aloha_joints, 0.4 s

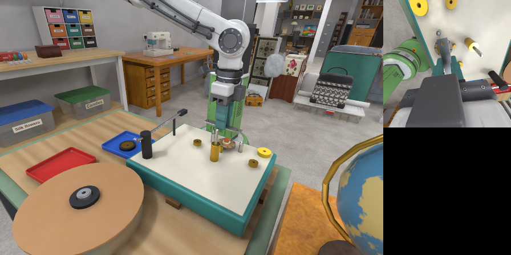R joints -10 93 -114 106 -95 66 -159, 530 356 950, 0 1 -100, 99 11 0, 21. Torso joints 508. Base. Camera 981 618 1208, -67 -57 -47, -66 75 4
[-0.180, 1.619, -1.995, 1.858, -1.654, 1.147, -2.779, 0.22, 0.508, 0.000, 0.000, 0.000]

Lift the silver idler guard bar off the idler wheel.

[0.016, 1.626, -2.034, 1.824, -1.636, 1.112, -2.825, 0.00, 0.508, 0.000, 0.000, 0.000]
